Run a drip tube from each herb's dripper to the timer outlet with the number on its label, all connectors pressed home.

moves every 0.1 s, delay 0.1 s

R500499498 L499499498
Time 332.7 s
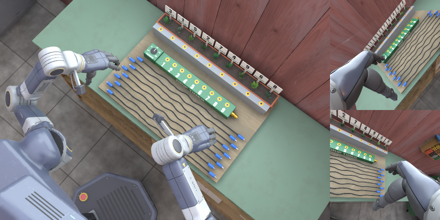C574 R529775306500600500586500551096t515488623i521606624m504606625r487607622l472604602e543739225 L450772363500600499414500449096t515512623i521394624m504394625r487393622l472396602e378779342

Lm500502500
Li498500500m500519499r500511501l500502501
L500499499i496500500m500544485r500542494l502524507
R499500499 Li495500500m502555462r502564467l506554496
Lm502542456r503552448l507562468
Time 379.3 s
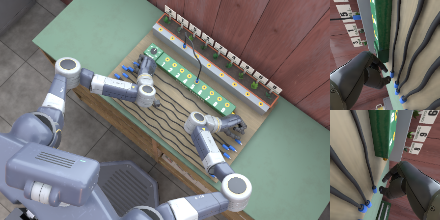C574 R581828322563559449563500578005t515533624i516561625m506544574r491540566l479539559e559763262 L477829399438559552435500424004t515467624i515439625m506456574r490460566l479461560e414786370

L499499500500495500500
hold
hold
R498496498
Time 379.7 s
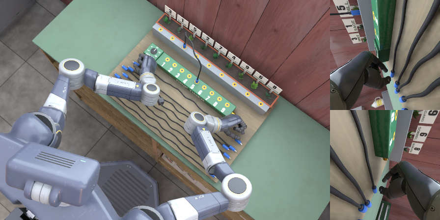C574 R581828322563559449563500578005t515533624i516561625m506544574r491540566l479539559e559763262 L477829399435559548440500420004t515467624i515439625m506456574r490460566l479461560e418787369

R497492496500501500500
R495491494500503500500
R494493493500504500500
R494498494500504499500
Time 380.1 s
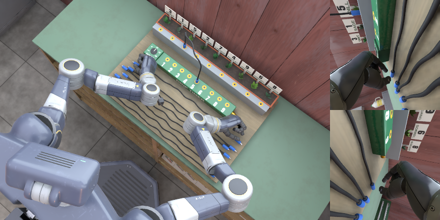C574 R580826320561559447565500576005t515533624i516561625m506544574r491540566l479539559e560762261 L477829399435559548440500420004t515467624i515439625m506456574r490460566l479461560e418787369

R495503495500504499500
R497507496500503500500
R498508497
R499505498
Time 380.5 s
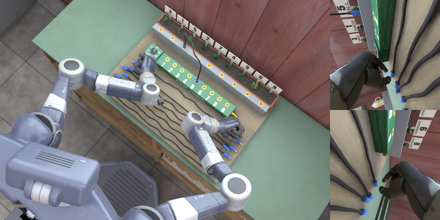C574 R578828318559559444569500573005t515533624i516561625m506544574r491540566l479539559e559764262 L477829399435559548440500420004t515467624i515439625m506456574r490460566l479461560e418787369

L499499499
hold
hold
R499503500 L500502500500497500500
R500507500 L501505500500494500500
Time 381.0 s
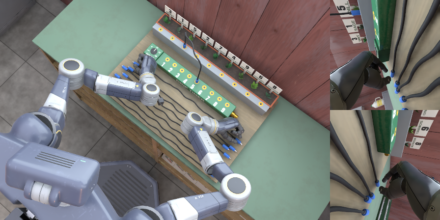C574 R578829318559558444569500573005t515533624i516561625m506544574r491540566l479539559e559765262 L477829399435559548440500420004t515467624i515439625m506456574r490460566l479461560e418787369

R500509500e498503504 L501509499500493500500e513502497
R500509500500499500500 L500510499500495500500
R499507500 L499508499500497500500
R499505499 L499506499
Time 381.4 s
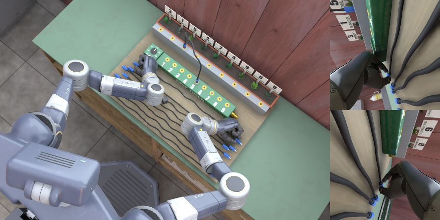C574 R579832318559558444568500573005t515533624i516561625m506544574r491540566l479539559e558766263 L477832399431559542447500415004t515467624i515439625m506456574r490460566l479461560e422788368

hold
hold
hold
Rt500505500i500496500 Lt500495500i500504500
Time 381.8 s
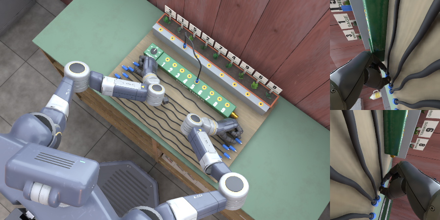C574 R578833318560558445568500573004t515533624i515561625m506544574r491540566l479539559e558767263 L477833399431559542448500414004t515467624i515439625m506456574r490460566l479461560e423789367

hold
Ri501495500 Li501505500
Rt501502499i501497499 Lt501498499i501504499
Rt501507497i501493497m500500499r500500499l500500499 Lt501494497i501508497m500500498r500500498l500500499
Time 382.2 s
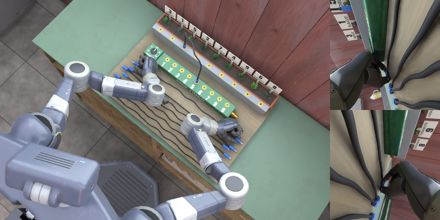C574 R578833319560558445568500573002t514535625i515560626m506544574r491540566l479539559e558767263 L477833399431559542448500414002t514465625i515440626m506456574r490460566l479461560e423789367

Rt502511496i502488496m500500497r500500497l500500497 Lt502489496i502512495m500500497r500500497l501500497
Ri502488496l501500497 Lm500500497
Rt501510497m500500497r500500497 Lm500500497r500500497l501499497
Rm500500497r499500497l501501498 Lm500500497r500500497l501500497
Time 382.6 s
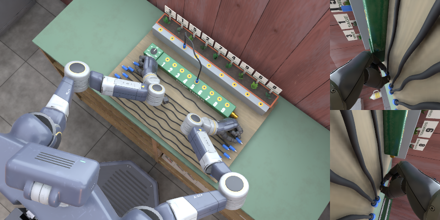C574 R579833319560558445568500573000t515536624i516559626m506544572r491540563l479539557e558767263 L477833399431559542448500414000t515464624i516441625m506456572r490460563l479461557e423789367

Rm500500497l500500498 Lm500500497
Rm500500497r500500497l500500498 Lm500500497r500500497l500500498
R498500499m500500497r500501497l500500498 L498500499
R498496499 L498498499m500500497r500499497l500499498
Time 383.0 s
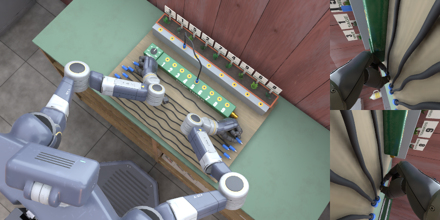C574 R579833319560558445568499573000t515536624i516559626m506544568r490540560l479539555e558767263 L477833399431559542448500414000t515463624i516440625m507456568r491460560l479461554e423789367

R497493500m500500497r500501498l500501498 L497496500
R495491502t501508498i502490497m500500497r500501498l500501498 L496496501t500494499i501508498m500500497l500499498
R493491502t500504499i501493498 L496498501t500497499i501505499m500499498r499499499l500499499
R494493502t500504499i500495498r499501500l500501500 L496500501m500500499r499498500l500499500
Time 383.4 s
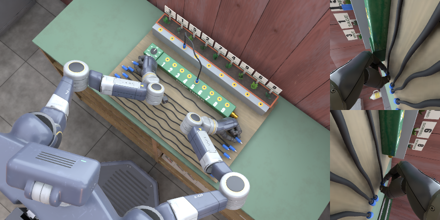C574 R578831319559559445568500573001t515536624i516559625m506544565r490541557l479540552e558766263 L476832399431559541448500414001t515464624i516441625m507456565r491459558l479460552e421788368

Rm500500501r500501501l500500501 L497501501m500500501r499499501l500500501
R499499500m500500502r500500502 L499502500t501495499m500501502l500500502
Ri501495499l501500501 Lt500497499i500502499m500500501l500500501
Lt500500501i499500500m500499499r500500499l500500499
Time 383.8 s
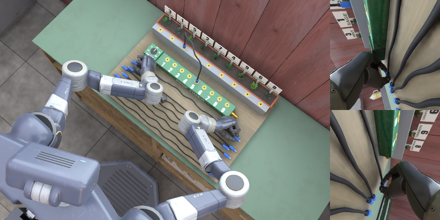C574 R576829320559558445568500573002t515535624i516559625m506544565r490542558l478541553e558765264 L475833400431559541448500414002t515465624i516441625m507456565r490458558l478459553e420788368

L499500499t500502500i500499500m500499499
L499502499t500501500i500499500m500500499
L499502499t501495499i501504499m499501509r500501508l501502507
L499502499t501492498i501506498m500501506r500501506l501501505
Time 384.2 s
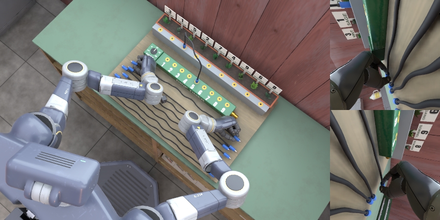C574 R576829320559558445568500573002t515535624i516559626m506544566r490542559l479541553e558765264 L475833400431559542448500414004t514467624i516440625m507455565r490458557l478459552e420789368

Lt501492498i501508498m500500502r500500502l501500502
Lt501493498i502509498m500500497r500500497l501499498
Lt501492497i501510497m500500497r500500497
Lt501491497i502511496m500500497r500500497l500500498
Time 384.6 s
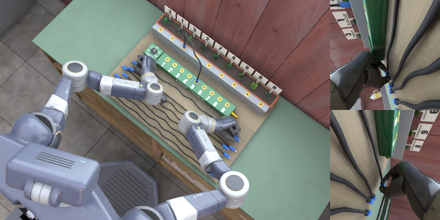C574 R576829320559558445568500573002t515535624i516559626m506544566r490542559l479541553e558765264 L475833400431559542448500414001t515464624i516440625m507456569r490459561l479460556e421789368

Lt501490497i502512496m500500497l500500498
R499497500501500501500t501507498i501493498 L499501499t502486495i503516494m500500497r500499497l500500498
R498493500502500502500r500500499 L499500499t502485495i503517494m500500497l500499498
R496486501504500504500t501508498i501492498m500500499r500501499l500500499 L500495498499500499500r500499498
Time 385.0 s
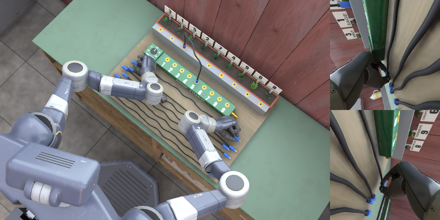C574 R576829320559559445568500573001t515535624i516559626m506544566r490542559l479541553e558765264 L475833400431559542448500414000t515463624i516441625m507456566r490459559l479460553e421789368

R495478503506500507500r500501498e505485492 L501488496498500498500t502485495m500499498r500499498l500499499
R494470504508500509500e507483486 L503477495497500495500t502487496i502514495l500499499
R492464504510499511500e508485480 L506469493495500492500t501492498i501509497r500499499
R492462504511499513500e507487479 L508462492493501489500t501494498i501507497
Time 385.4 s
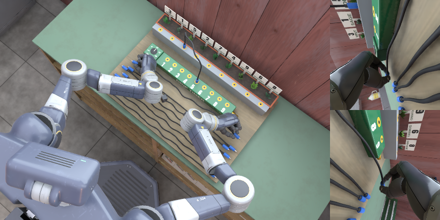C574 R574821322553569451568500573001t515536624i516559626m506544565r490543557l479541552e560760259 L476828399433563540448500414000t515464624i516442625m507455563r490458556l478459551e420787368

R493461505511500513500e506488480 L510457490491501486500t501493498i501507498
R493461506512500513500e504489483 L511454490490500485500e499495503
R492462506512500513500e503491484 L513454490490500485500m500500501e504488505
R493462507511499513500e502493487 L514455491490500486500e508483506
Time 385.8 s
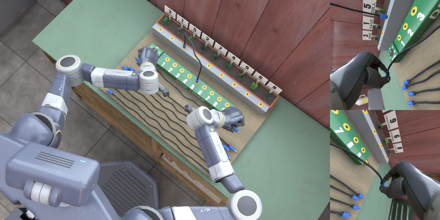C574 R570804325538586465567501574001t515536624i516559626m506544565r490543557l478541552e563754250 L481811395448579531447499415002t515465624i516441625m507455563r490457556l478458551e418783371

R493463508511499513500e501495490 L515456492490501485500e508483505
R493463509511500513500e501497493 L517457493490501485500e510486503
R494463509511500513500e501497495 L519457494491500485500e513487502
R494464509511499513500e500498496 L519458494491500485500e510493501
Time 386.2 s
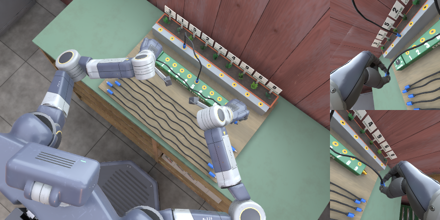C574 R567788329520596481566501575001t515536624i516559626m506544565r490543557l478541552e564751245 L489792391468593518446498416001t515464624i516441625m507455564r490457556l478458551e422776373

R494464509512499513500e500499498 L519458494490500485500e514485501
R493464509512500513500e500499500 L520459495490501485500e509489501
R493465510511500513500e500500503 L521461495490501485500e516486499
R493468513511499513500e499501507 L524465496490500485500e516487498
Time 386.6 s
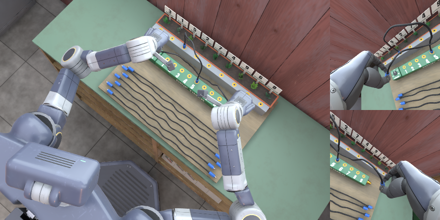C574 R564772334500600499565501576001t515536624i516559626m506544565r490543557l478541552e564750244 L499773388491600504445498417001t515464624i516441625m507455564r490457556l478458551e428770373

R492471517512499513500e498503510 L529469498491500485500
R491475521512500513500e498503513 L533474500491501485500e509494497
R491478525511500513500e497504516 L536479501490501484500e520495493
R491482527511499513500e497507519 L538482502490500485500t502491498i502509497
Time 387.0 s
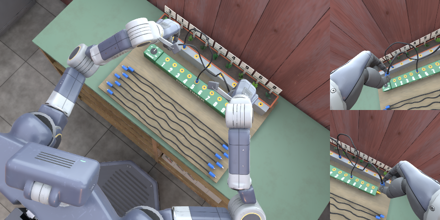C574 R560759343480597516564501577001t515536624i516559626m506544565r490543557l478541552e564751247 L513760387514598489444498417001t515464624i516441625m507455564r490457556l478458551e435764372

R492488528511499513500e497509517 L540485503491500485500t502489497i502511496m500500499
R494498528510500511500 L540490505492500485500t501488496i502513495
R495509527509500509500 L539496507492500487500t501486495i502514495
R498522523507500507500 L536507510494500489500t501484494i502515494
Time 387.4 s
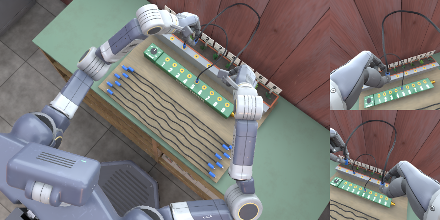C574 R556754356462587530563501577001t515536624i516559626m506544565r490543557l478541552e562754255 L532753388535590474443499418001t515464624i516442625m507455563r490457556l478458551e445762368

R500535517504500504500 L533520513496500491500i503516494
R500544510502500502500 L526531512497500494500
R499548504e496529492 L517539509498500496500
R499549500501500500500 L509546505
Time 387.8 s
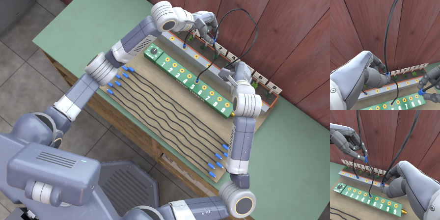C574 R556768364455582536563501578001t515536624i516559626m506544565r490543557l478541552e560767257 L548760393546583467442499418000t515464624i516442625m507455563r490457556l478458551e450765364

R498549499 L502550502t501490497i501511496
R498550499 L499552500t501493498i501507498e490530496
R499549499 L498551500i501507498
R499546499e491523493 L498548499
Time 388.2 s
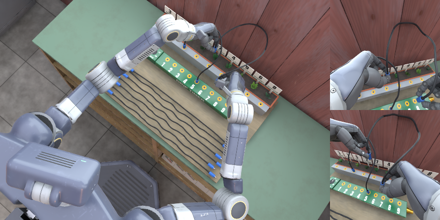C574 R556791365455581536563500578001t515536624i516559626m506544565r490543557l478541552e557780252 L551782394547582466442499418001t515464624i516441625m507455563r490457556l478458551e447778362

R499542499e492519494 L499544499m500500501
R499535499 L499537499
R499526499 L498529499
R499517499 L498519499
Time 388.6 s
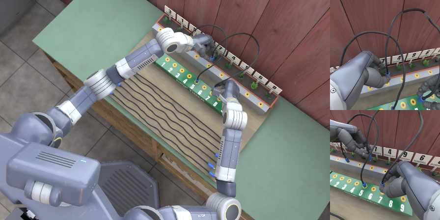C574 R556810365455581536563500578001t515536624i516559626m506544565r490543557l478541552e553790249 L551802394547582466442500418001t515464624i516441626m507455563r490457556l478458551e444788358

R499511499 L499511499
R499506499 L499505499
hold
hold
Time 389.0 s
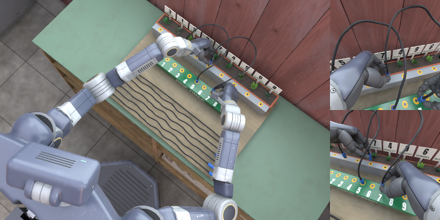C574 R556815364455581536563500578001t515536624i516559626m506544565r490543557l478541552e552793249 L551808394547582466442500418001t515464624i516441626m507455564r490457556l478458551e443791357

hold
hold
hold
R498499500
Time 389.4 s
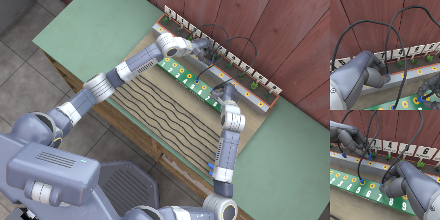C574 R556816364455581536563500578001t515536624i516559626m506544565r490543557l478541552e552793249 L551808394547582466442500418001t515464624i516441626m507455564r490457556l478458551e443791357

hold
hold
Rt501507498i501491497m500500499
hold
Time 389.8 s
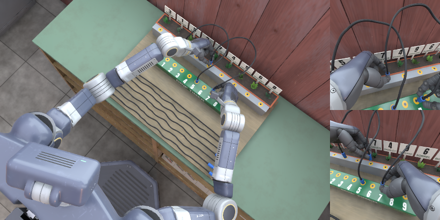C574 R555816365455581536563500578001t515536624i516559626m506544565r490543557l478541552e552793249 L551808394547582466442500418001t515464624i516441626m507455564r490457556l478458551e443791357

R499499500500500499500 L498500499
R498502500500500497500 L497503499503500499500
R498505499501500494500 L497506498505500498500
R498506499 L497506498504500499500
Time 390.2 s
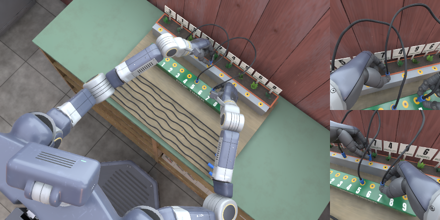C574 R555816365457582536563499578001t516535624i516559626m506544564r490543557l478541552e551793249 L550809394547582468442501418001t515464624i516441626m507455564r490457556l478458551e442792357

R498505499 L498505499
R499505499 L499505499
R500504499 L499505499
R500503499 L499504499
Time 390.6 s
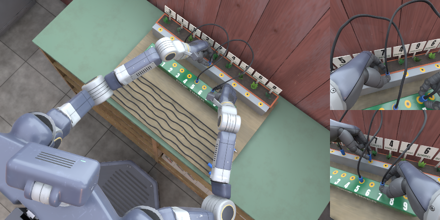C574 R555819365459584537563496578001t516535624i516558626m506544564r490543557l478541552e551795248 L550811394548583471442505418001t515464624i516441626m507455564r490457556l478458551e441795356

R499503499 L499505499t500491497i501510497
R499503500t500509497l500501499 Lt500489496i501512496m500500499
Rt500510497i502490496m500501499 Lt500487496i502513495
Rt500512496i502488496r499501499 Lt500486495i502515494
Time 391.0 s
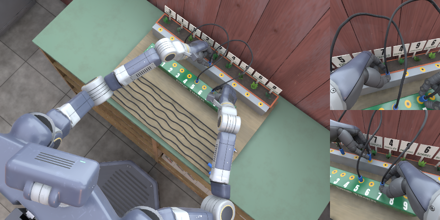C574 R555820364460583538563496578001t516535624i516558626m506544564r490543557l478541552e550795248 L550812394549582471442505418000t516463624i516441626m507455563r490457556l478458551e441795356

Rt500514496i503486495 Lt500485495i503517494
Rt500515495i503485495 Lt501484494i503517494
Ri502485494 Lt500484494
Rt500516494i502484493
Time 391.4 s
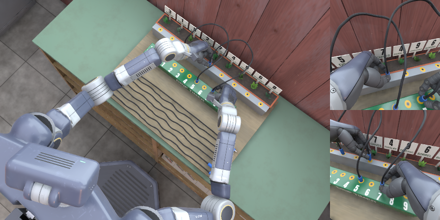C574 R555820365459583537563496578001t516536624i517558625m506545563r490543556l478542551e550795248 L550812394549582471442505418000t516463624i516442625m507455563r490457556l478458551e441795356

Rt500517494i502483493
hold
hold
R499503500t500520492i502480492 L499505499t501481493i503520492
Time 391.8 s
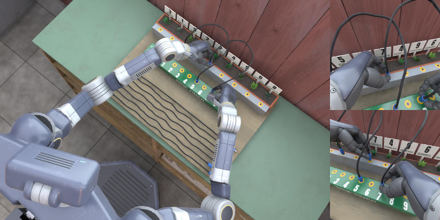C574 R555820365459583537563496578001t516536624i517558625m506545563r490543556l478542551e550795248 L550812394549582471442505418000t516463624i517441626m507455563r490457556l478458551e441795355

R499504500t501527488i504474487 L499506499t502474489i505527487
R500506499t501528487i505473486 L499508500t502473488i504528486
R500508499i506472486 L499510500
R500509500 L499511500
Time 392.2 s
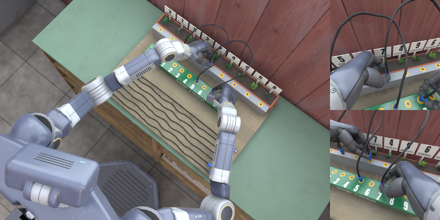C574 R555820365460583538563495578000t516537624i516558625m507545563r490543556l478542551e550795248 L550812394549582471442506418000t516463624i516442625m507455563r490457556l478458551e441795355

R500509500e501499501 L499513500
R499509500
hold
R499506500498500500500 L500508498
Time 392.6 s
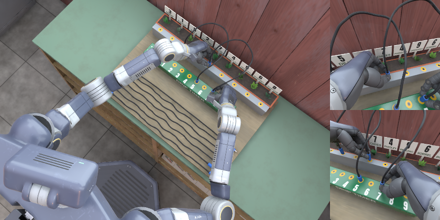C574 R556820364460583538563495578000t517537624i516558625m507545563r490543556l478542551e550795248 L550813394550582471443506418000t517462624i516442625m507455563r490457556l478458551e441796355

R499503500 L500504498
R498501500 L500502498
R498500500 L500501498t500473488i506528486
R498500499 L499501498
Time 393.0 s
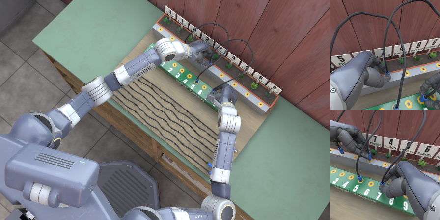C574 R556820365460584537563496578000t517537624i516558625m507545563r490543556l478542551e551795248 L550813394549582471442505418000t517462624i516442625m507455563r490457556l478458551e441795355

hold
hold
hold
R499502499
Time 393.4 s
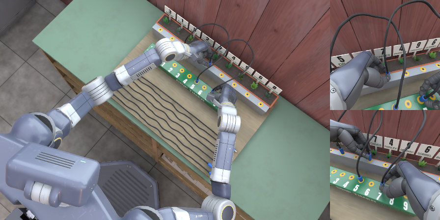C574 R555820365460584537563496578000t516537624i516558625m507545563r490543556l478542551e551795248 L550812394548583471442505418000t516462624i516442625m507455563r490457556l478458551e441795355

R499504499
R499505499
R499507498 L499501499
R499509498
R499510499t500527488
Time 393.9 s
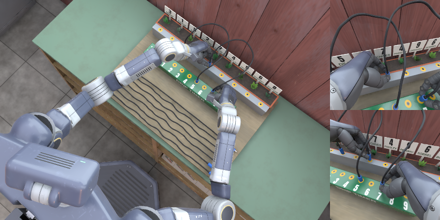C574 R555820364460583538563495578000t516537624i516558625m507545563r490543556l478542551e550795248 L550812394548583471442505418000t515463624i516442625m507455563r490457556l478458551e441795355

hold
hold
R498506499
R498503500
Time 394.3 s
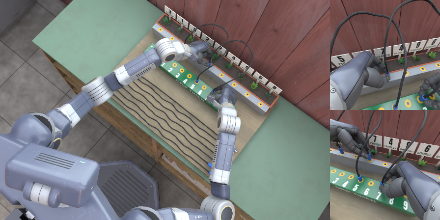C574 R556821364460583538563495577000t517537624i516558625m507545563r490543556l478542551e550795248 L550812394548583471442505418000t515463624i516442625m507455563r490457556l478458551e441795355

R498501500
R498500500
hold
R499500500
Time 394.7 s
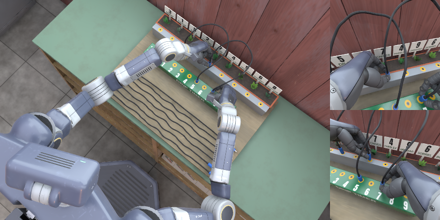C574 R555820364460584537563496578000t516537624i516558625m507545563r490543556l478542551e550795248 L550812394548583471442505418000t515463624i516442625m507455563r490457556l478458551e441795355

hold
hold
R499500499t500514495i503485494 Lt500486495i503515494
Rt501500500i500499500 Lt500501500i500501500
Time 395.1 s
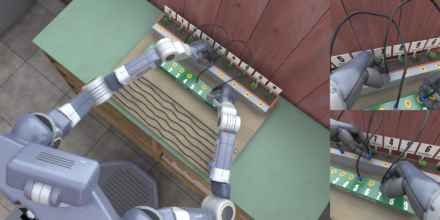C574 R555820365460584537563496578000t516537624i516558625m507545563r490543556l478542551e550795248 L550812394548583471442505418000t515463624i516442625m507455563r490457556l478458551e441795355

Rt500499500i500501500 Lt500501500i500499500
Rt500498500i499502500 Lt500502500i499498500
hold
L499500499
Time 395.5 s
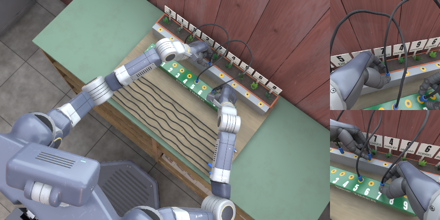C574 R555820364460584537563496578004t516534624i516560625m507545563r490543556l478542551e550795248 L550813394548583471442505418003t515465624i515439626m507455563r490457556l478458551e441795355

R498495500501500499500 L499495498501500499500
R497488500503500497500 L500488498503500498500
R497487500504500497500 L500488498503500498500
Rt500499500m500500501 L499493498
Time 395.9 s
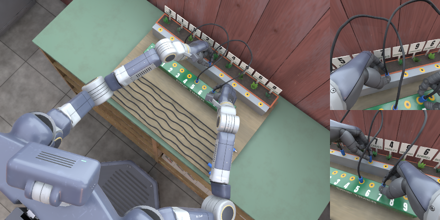C574 R555818365462584539563493577004t516533624i516560625m507545563r490543556l478542551e550795248 L550810394549583473442508419004t515466624i515439626m507455563r490457556l478458551e441796355

R499498499m500501503r500500503l500500503 Lt500501500m500500502r500502502l500501501
Rt499499500i500501500m500499506r500498506l501498505 Lt500502500m500501507r500502506l500500503
Rm500497506r501496505l501497504 L499500500m500500505l500501504
Rm500498506r500498505l501498504 Lm500503505l501502506
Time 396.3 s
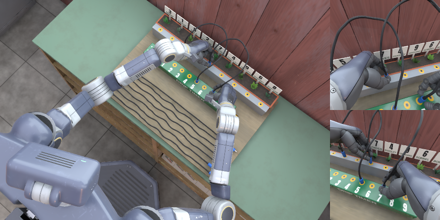C574 R555817365462583540563491577005t516533624i516561625m507545567r490542560l478541555e550795247 L550809393550583473443508419004t515467624i515439625m507456567r490459560l478459553e441796355

Rm500501503r500500502l500500502 Lm499502504r500500502
Rm500501503r500500502l500500503 Lm499501504r500500502l500500502
Rr500500502 L499499500r500500502l500500502
R501499499r500500502 L499499502m500499502r500500502
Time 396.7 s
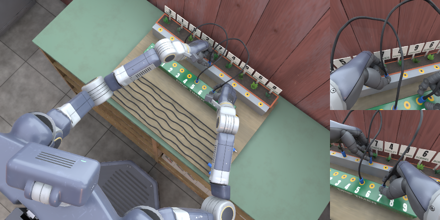C574 R555817365462583540563491577005t515533624i516561625m507544572r490540564l478539558e550795247 L550809394550583473443508419004t515467624i515439625m506458572r490459563l478460558e441796355

R502499499m500500502r500500502 L499499503m500499502r500500502
Lr500500502
R499499499
Rt500501500i500499500 Lt500499500i500502500m500500501
Rt500504500i500496500 Lt500496500i501505500
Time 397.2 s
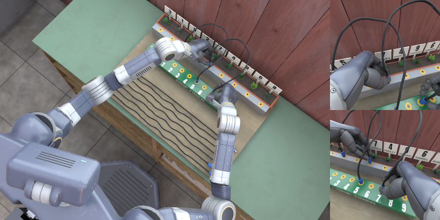C574 R556817365462583540563491577005t515533624i516561625m507544574r490540566l478539559e550795247 L550809395550583473442508419005t515467624i515439625m506457574r490459566l478461559e441795356

hold
Rt500504500i501495500 Lt500496500i501505500
Rt500504500i501495500 Lt500496500i500505500
Rt500504500i501495500 Lt500501500i500503500
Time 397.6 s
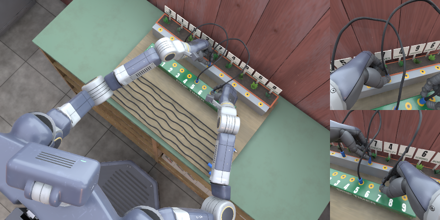C574 R556817365462583540563491577000t515536624i516557626m507544574r490540566l478539559e550795247 L550809395550583473442508419000t515464624i516444626m506457574r490459566l478461559e441795356

Rt500501499i500498499 Lt500495499i501507498m500500499r500500499
Rt500507498i501492498m500500499r500500499 Lt501490497i502511496m500500497r500500497l501500497
Rt501512496i502488496m500500497r500500497l501500497
Ri502488496 Lm500500497r500500497
